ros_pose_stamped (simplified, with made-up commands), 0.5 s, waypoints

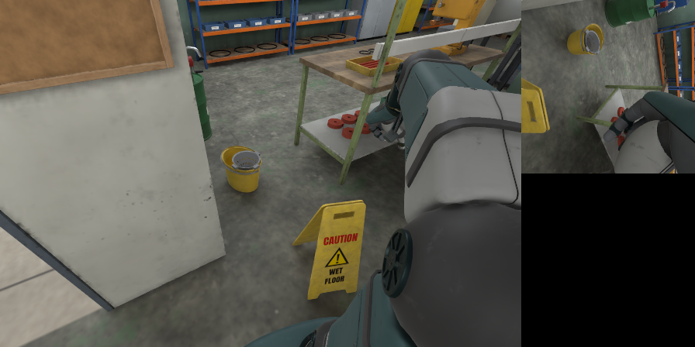R 410 -294 243, -9 -59 -80, 97 14 -21, 28, tips 15 17 124, 15 77 125, 6 44 74. Base. Head -15 42. Camera 21 151 575, 72 -19 -67, -26 -97 0
pose: {position: {x: 0.4103, y: -0.2940, z: 0.2430}, orientation: {x: 0.598, y: 0.737, z: -0.271, w: 0.158}}
gripper: {position: 0.0280}
thumb: {thumb_x: 0.0151, thumb_y: 0.0171, thumb_z: 0.1244}
index: {index_x: 0.0152, index_y: 0.0765, index_z: 0.1254}
middle: {middle_x: 0.0064, middle_y: 0.0436, middle_z: 0.0739}
base: {forward: 0.0000, left: 0.0000, turn_left: 0.000}
head: {pan: -0.263, tilt: 0.733}

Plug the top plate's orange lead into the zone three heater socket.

pose: {position: {x: 0.4102, y: -0.2950, z: 0.2428}, orientation: {x: 0.598, y: 0.738, z: -0.271, w: 0.158}}
thumb: {thumb_x: 0.0154, thumb_y: 0.0174, thumb_z: 0.1246}
index: {index_x: 0.0152, index_y: 0.0764, index_z: 0.1253}
middle: {middle_x: 0.0057, middle_y: 0.0437, middle_z: 0.0739}
base: {forward: 0.0360, left: -0.0050, turn_left: -0.291}
head: {pan: -0.262, tilt: 0.730}
